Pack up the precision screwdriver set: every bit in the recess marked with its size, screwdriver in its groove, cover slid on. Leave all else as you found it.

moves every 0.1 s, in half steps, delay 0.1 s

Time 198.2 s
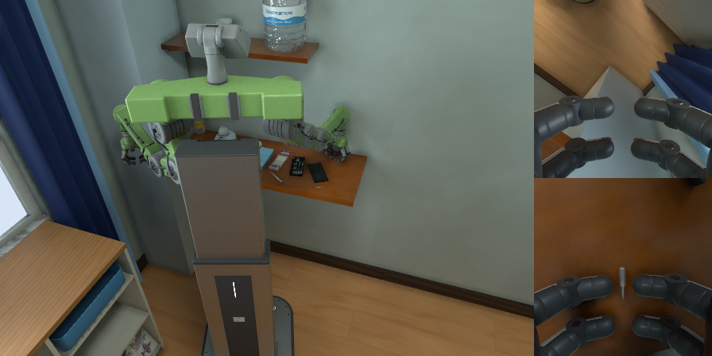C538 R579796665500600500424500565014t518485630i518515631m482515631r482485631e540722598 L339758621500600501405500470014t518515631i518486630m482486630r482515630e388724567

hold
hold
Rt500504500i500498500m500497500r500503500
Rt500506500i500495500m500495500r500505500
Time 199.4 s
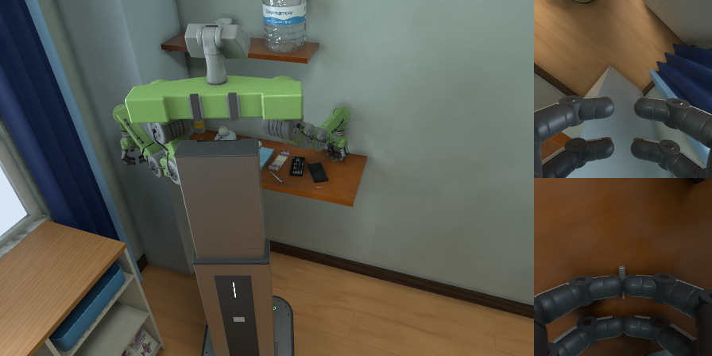C538 R578796665500600500424500565000t518493630i518507630m482507631r482493631e540722599 L339758621500600501405500470014t518515631i518486630m482486630r482515630e388724567

Ri500496497
Rt500503498i500494497m500494497r500506497
Rt500504498
Ri500493496m500493496r500507496
Rt500505498i500492496m500492496r500508496
R500498496
R498482494502496499500
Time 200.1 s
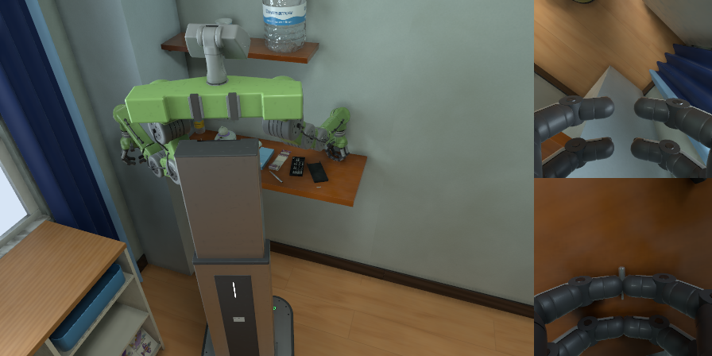C538 R578797665500600500424500565000t518493630i518507630m482506630r482494630e540722599 L339758621500600501405500470014t518515631i518486630m482486630r482515630e388724567

R494462494504492500500
R468446487509484496500
R440442477514478496500
R416462469514474496500
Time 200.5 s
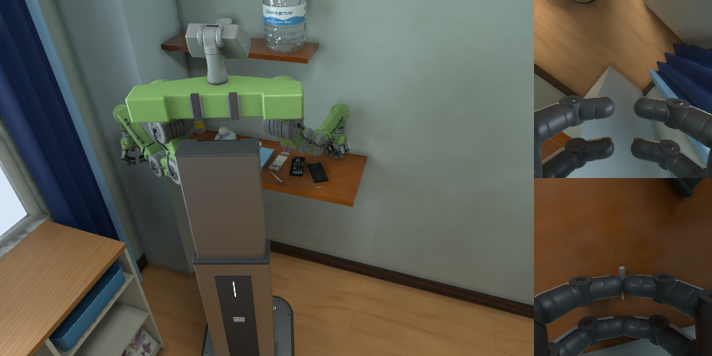C538 R576789664502600504420499560000t518493630i518507631m482506630r482494630e536728594 L339758621500600500405500470014t518515631i518486630m482486630r482515630e388724567

R400484467516472495500
R395498466516472495500
R396502465516472495500
R399502465515472493500
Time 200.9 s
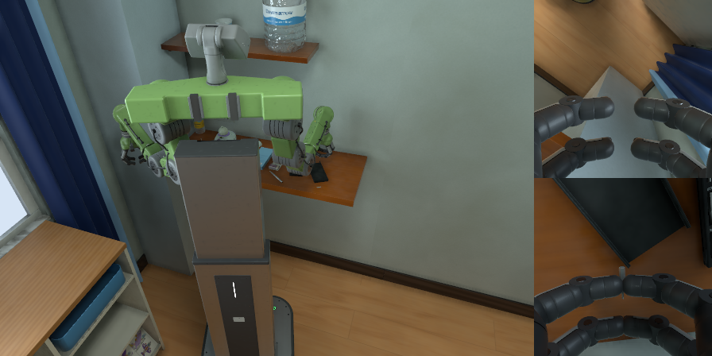C538 R556784657504598517410496543000t518493630i518507631m482506630r482494630e523742578 L339758621500600501405500470014t518515631i518486630m482486630r482515630e388724567

R399502465515474493500
R404510469515476493500
R418516472512478492500
R446522480508484495500
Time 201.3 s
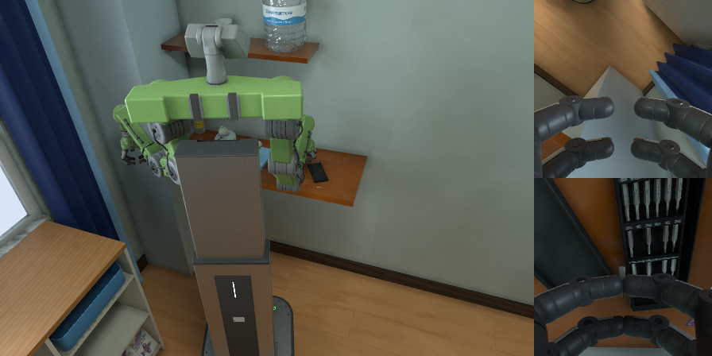C538 R534785651506595529403499524000t518493630i518507631m482506630r482494630e511749561 L339758621500600501405500470014t518515631i518486630m482486630r482515630e388724568

R477524491506492498500
R495516496
hold
hold
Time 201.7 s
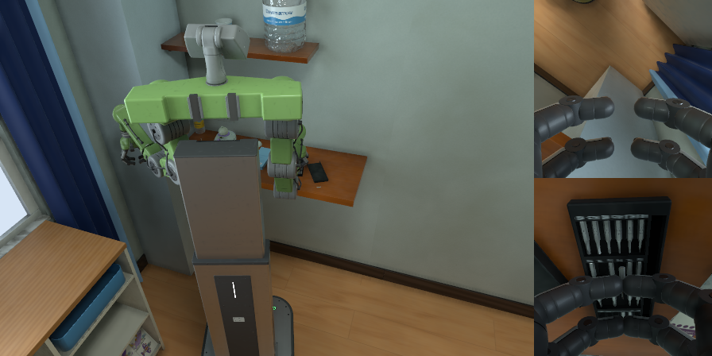C538 R526789648506594534401500516000t518493630i518507631m482506630r482494630e509751554 L339759621500600501405500470014t518515631i518486630m482486630r482515630e387724568

hold
hold
hold
R502500499
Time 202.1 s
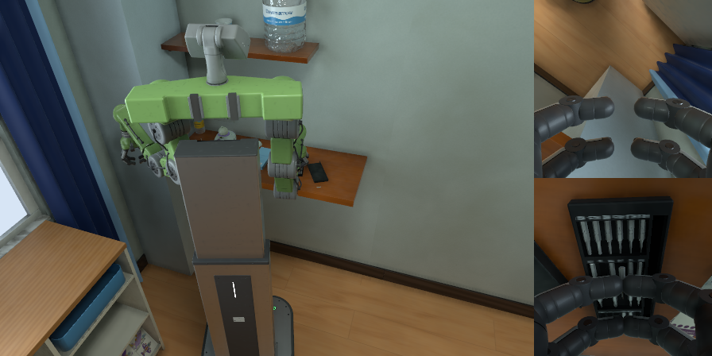C538 R526789648506594534401500516000t518493630i518507631m482506630r482494630e509751554 L339758621500600501405500470014t518515631i518486630m482486630r482515630e388724568

hold
hold
hold
R504504502500498500500
R503508505498498501500
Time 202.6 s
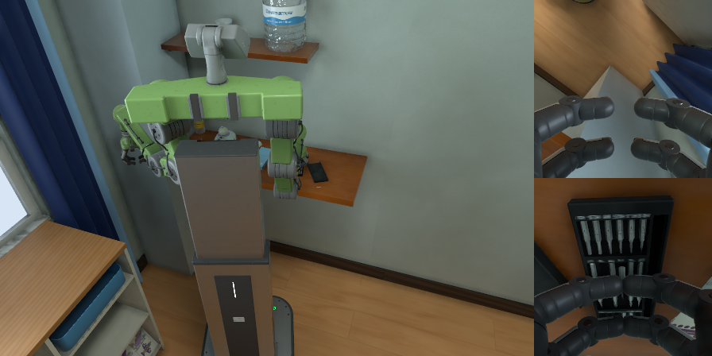C538 R526790649506594534401500516000t518493630i518507631m482506630r482494630e509751554 L339759621500600501405500470014t518515631i518486630m482486630r482515630e387724568

R502508503
R502506499
R501504494
Rt500503497i500494496m500494496r500506496
